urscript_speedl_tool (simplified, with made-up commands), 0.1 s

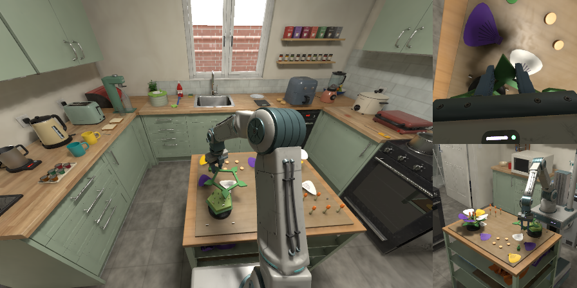R 2 570 552, 0 100 2, 83 -1 55, 33. Base. Camera 707, 0 59 81, 100 0 0

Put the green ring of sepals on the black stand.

speedl(in_tool([-0.147, -0.112, 0.044, 0.04, 0.01, 0.65]), a=5)
rq_move(255)
set_base([0.000, 0.000, 0.00])
